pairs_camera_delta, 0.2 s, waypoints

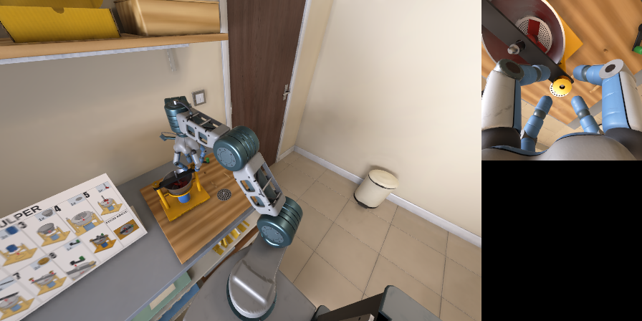R -214 15 722, 1 75 66, 78 -42 47, 52, tips 0 -36 157, 36 0 157, 0 35 158, -35 0 157. Base. Camera 700, 0 -75 -66

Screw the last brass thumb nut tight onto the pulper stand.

position x=+0 y=+0 z=+0 rotation rx=-0.3 ry=-40.8 rz=-35.4 grip=+1 thumb thumb_x=+0 thumb_y=-1 thumb_z=+0 index index_x=+0 index_y=+0 index_z=+0 middle middle_x=+0 middle_y=+0 middle_z=+0 ring ring_x=-1 ring_y=+0 ring_z=+0 | base forward=+0 left=+0 turn_left=+0.0
